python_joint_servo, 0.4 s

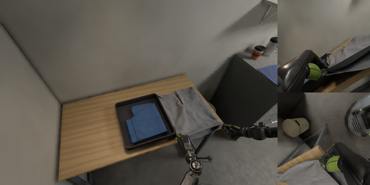R joints 61 56 -98 117 23 -51 -111, 481 -199 46, 92 27 -29, -28 -8 -96, 0, tips 14 45 123, 22 51 126, 4 51 126, -12 47 122, -27 48 109. L joints 11 43 -51 118 -42 -50 84, 484 156 78, 67 -7 -74, -74 5 -67, 0, tips 12 -43 123, 21 -48 125, 4 -52 127, -12 -47 122, -27 -49 109. Torso joints 452. Base. Camera 144 517 1029, 64 -16 -75, -28 -96 -4
right.servo_j([1.068, 0.984, -1.718, 2.044, 0.409, -0.894, -1.931])
right.gripper.move(0.000)
right.move_thumb(0.014, 0.045, 0.123)
right.move_index(0.022, 0.051, 0.126)
right.move_middle(0.004, 0.051, 0.126)
right.move_ring(-0.012, 0.047, 0.122)
right.move_little(-0.027, 0.048, 0.109)
left.servo_j([0.196, 0.750, -0.891, 2.051, -0.740, -0.878, 1.463])
left.gripper.move(0.000)
left.move_thumb(0.012, -0.043, 0.123)
left.move_index(0.021, -0.048, 0.125)
left.move_middle(0.004, -0.052, 0.127)
left.move_ring(-0.012, -0.047, 0.122)
left.move_little(-0.027, -0.049, 0.109)
torso.move(0.452)
base.move(0.000, 0.000, 0.000)

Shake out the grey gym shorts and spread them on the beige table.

right.servo_j([1.152, 0.993, -1.695, 2.052, 0.513, -0.916, -1.989])
right.move_thumb(0.022, 0.084, 0.098)
right.move_index(0.018, 0.024, 0.111)
right.move_middle(0.005, 0.036, 0.118)
left.servo_j([0.286, 0.760, -0.891, 2.074, -0.646, -0.899, 1.407])
left.move_thumb(0.022, -0.084, 0.096)
left.move_index(0.018, -0.024, 0.110)
left.move_middle(0.005, -0.034, 0.117)
left.move_ring(-0.012, -0.048, 0.122)
